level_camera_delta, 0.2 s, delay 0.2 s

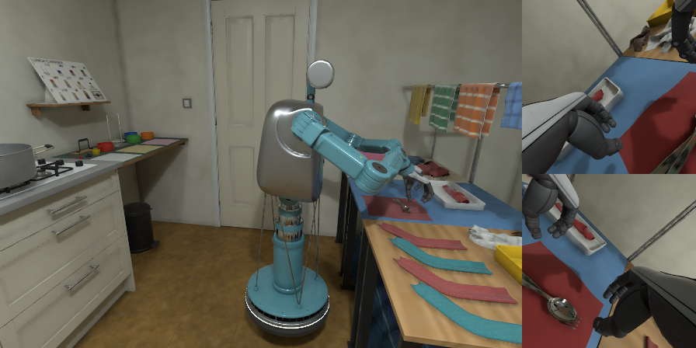R 673 457 1141, 5 100 -1, 99 -5 -14, 37, tips 15 20 124, 21 72 125, 4 73 125. L 744 464 1320, 5 100 -1, -97 5 23, 21, tips 15 -29 124, 22 -65 126, 4 -65 125. Base. Camera 1322, 0 29 96, 100 0 0

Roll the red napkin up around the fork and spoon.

R537528493501507505487t500506500i500493500m500493500 L509528502501496504499t500500500i500500500m500500500 B500500500
